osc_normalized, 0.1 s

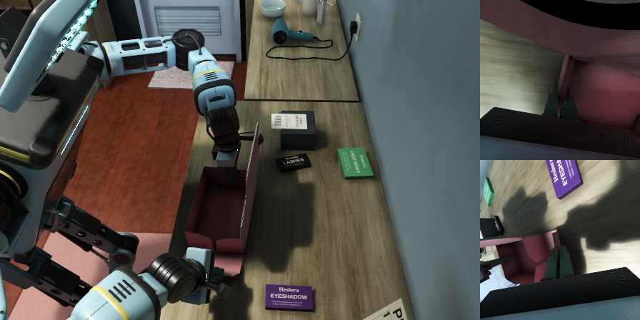R 503 -205 62, 32 52 -79, -7 -82 -56, 2. L 511 121 46, 8 -1 -100, -9 -100 0, 9. Base. Camera 616 -687 914, -7 71 -70, 100 7 -3

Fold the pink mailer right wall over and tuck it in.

[0.001, 0.028, 0.032, -0.106, 0.011, -0.002, 0.99, 0.000, 0.000, 0.000, 0.000, 0.000, 0.000, 1.00, 0.000, 0.000, 0.000]
